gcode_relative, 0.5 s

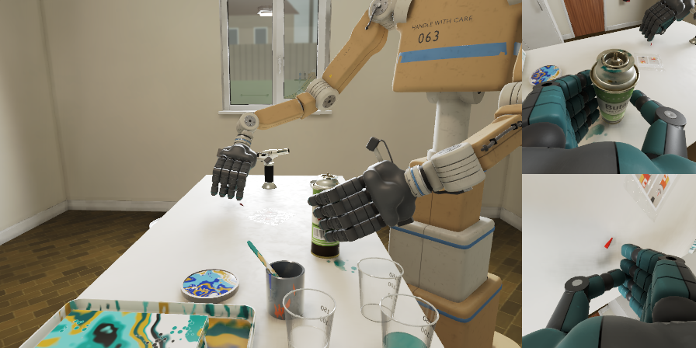R 569 -464 35, 51 25 -82, 58 60 54, 0, tips 0 15 162, 43 32 183, 14 32 183, -14 32 183, -43 32 183. L 621 12 104, 33 -82 -47, -93 -37 0, 59, tips 0 52 180, 43 -32 183, 14 -33 183, -14 -32 183, -43 -32 183. Camera 1227 492 365, -62 -75 -22, -77 64 -1

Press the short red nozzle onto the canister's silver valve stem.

T1 G91 G1 X-9.4 Y16.6 Z11.0 A3.0 B-0.3 C-30.1 S0.4
T2 G91 G1 X0.1 Y0.0 Z0.0 A0.0 B0.0 C0.0 S43.9
